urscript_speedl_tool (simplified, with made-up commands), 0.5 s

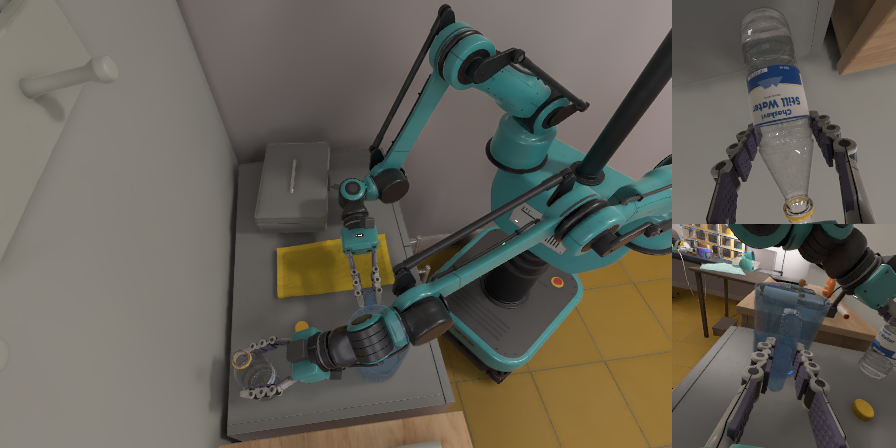R 30 762 344, 12 21 -97, -99 0 -12, 22. L -205 738 183, -89 45 -9, 10 0 -99, 62. Camera 868, -5 81 58, 100 6 0

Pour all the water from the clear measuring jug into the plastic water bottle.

right: speedl(in_tool([0.077, -0.007, -0.052, -0.02, -0.40, 0.00]), a=5)
right: rq_move(254)
left: speedl(in_tool([-0.072, -0.009, -0.046, 0.00, 0.00, 0.00]), a=5)
left: rq_move(121)
